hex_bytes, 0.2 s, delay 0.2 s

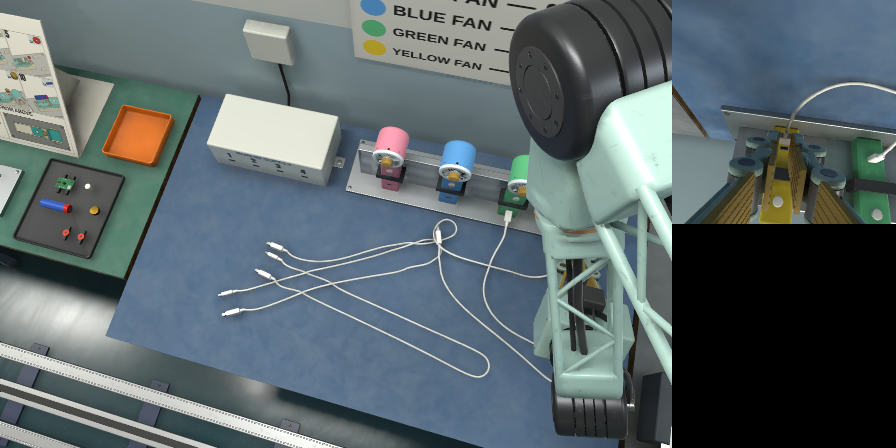R 335 997 296, 22 58 79, -96 0 27, 11. Base. Camera 1060, -8 94 34, 100 9 0

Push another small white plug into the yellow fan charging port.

7C581286382F7EF81DF65800800800
